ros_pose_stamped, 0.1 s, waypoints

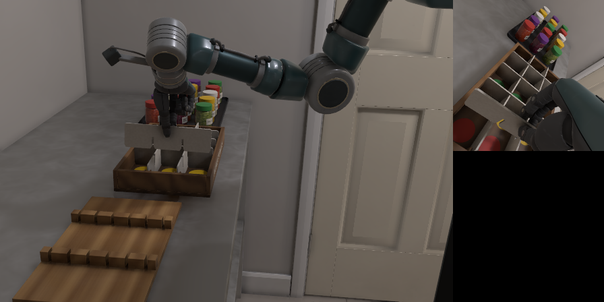R 496 -184 123, 1 -4 -100, 9 -100 4, 0, tips 15 41 124, 24 53 125, 6 54 125, -10 42 56, -22 42 51. Base. Camera 283 761 446, 9 -93 -36, -99 -10 3
pose: {position: {x: 0.4959, y: -0.1836, z: 0.1234}, orientation: {x: 0.999, y: 0.044, z: 0.003, w: 0.019}}
gripper: {position: 0.0000}
thumb: {thumb_x: 0.0148, thumb_y: 0.0406, thumb_z: 0.1237}
index: {index_x: 0.0241, index_y: 0.0534, index_z: 0.1249}
middle: {middle_x: 0.0056, middle_y: 0.0535, middle_z: 0.1252}
ring: {ring_x: -0.0103, ring_y: 0.0421, ring_z: 0.0562}
little: {little_x: -0.0221, little_y: 0.0423, little_z: 0.0509}
base: {forward: 0.0000, left: 0.0000, turn_left: 0.000}

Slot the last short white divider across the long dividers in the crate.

pose: {position: {x: 0.4974, y: -0.1969, z: 0.1184}, orientation: {x: 1.000, y: 0.014, z: 0.003, w: 0.025}}
gripper: {position: 0.0001}
thumb: {thumb_x: 0.0169, thumb_y: 0.0575, thumb_z: 0.1171}
index: {index_x: 0.0220, index_y: 0.0450, index_z: 0.1214}
middle: {middle_x: 0.0054, middle_y: 0.0454, middle_z: 0.1211}
ring: {ring_x: -0.0101, ring_y: 0.0419, ring_z: 0.0565}
little: {little_x: -0.0217, little_y: 0.0423, little_z: 0.0507}
base: {forward: -0.0002, left: -0.0001, turn_left: 0.000}
